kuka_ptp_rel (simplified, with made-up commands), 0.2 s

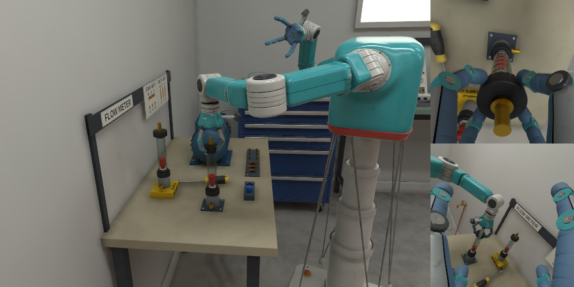R joints 54 34 -17 139 66 -59 134, 343 -10 566, 29 95 -7, 89 -30 -34, 126, tips 0 -73 123, 72 0 123, 0 72 123, -72 0 123. L joints 57 68 -57 98 -97 88 -158, 467 366 227, 0 1 -100, -95 32 1, 48, tips 0 30 123, 30 0 123, 0 -32 123, -31 0 123. Torso joints 544. Base. Camera -10 1284 628, 42 -84 -35, -90 -44 -2

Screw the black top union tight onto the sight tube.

R: PTP_REL {A1 -0.04, A2 0.02, A3 0.03, A4 -0.02, A5 0.06, A6 0.03, A7 -0.06}
L: GRIP(53.3)
L: SET_thumb({thumb_x 0.0, thumb_y 3.3, thumb_z 0.4})
L: SET_index({index_x 2.5, index_y 0.0, index_z 0.3})
L: SET_middle({middle_x 0.0, middle_y -3.0, middle_z 0.2})
L: SET_ring({ring_x -3.0, ring_y 0.0, ring_z 0.3})
